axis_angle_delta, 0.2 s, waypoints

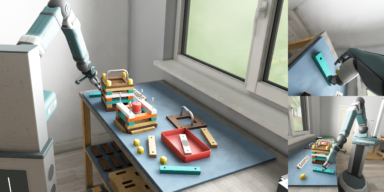R 631 -209 63, 16 -52 -84, 96 29 0, 26, tips 16 18 124, 15 75 125, 7 44 74. Base. Camera -1038 -483 714, 92 1 -38, 2 -100 3

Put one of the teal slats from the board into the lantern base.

position: 0.0 0.1 -0.4; rotation: -0.64 0.24 -0.73 0.2; gripper: 2.6; thumb: 0.0 0.0 0.0; index: 0.0 0.0 0.0; middle: 0.0 0.0 0.0
base: 0.0 0.0 0.0
